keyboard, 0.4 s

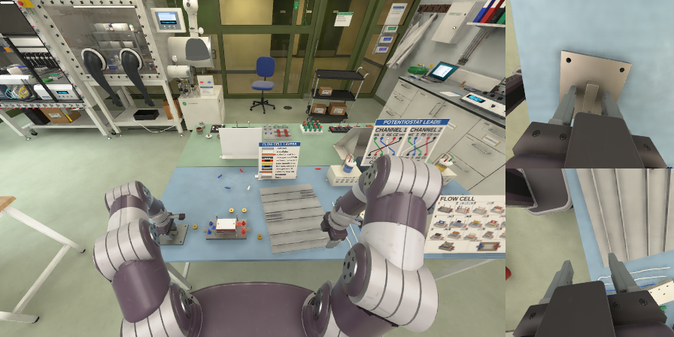R 311 694 313, 0 100 1, -1 -1 100, 64. L -418 842 401, 0 100 1, -1 -1 100, 46. Base. Camera 868, 0 69 72, 100 0 0

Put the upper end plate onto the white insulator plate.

L> w1 x34
